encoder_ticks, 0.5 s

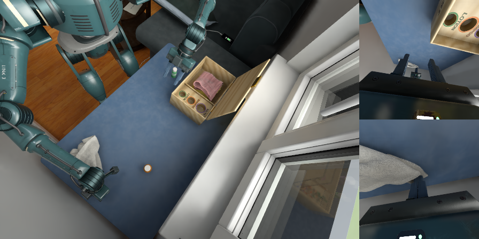R joints 72 38 -86 54 64 -77 99, 592 -407 760, 7 -31 -95, 98 21 1, 0. L joints 78 59 -78 119 98 -62 -22, 419 127 932, 12 -55 -83, 98 21 0, 50. Torso joints 337. Base. Camera 693 -198 1576, -15 33 -93, 64 75 17
2865,2486,1066,2668,2774,1169,3172,0,2937,2725,1164,3400,3159,1339,1802,50,337,0,0,2048

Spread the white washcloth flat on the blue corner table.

2867,2495,1072,2676,2783,1174,3143,5,2938,2724,1164,3400,3159,1339,1802,50,337,0,0,2048
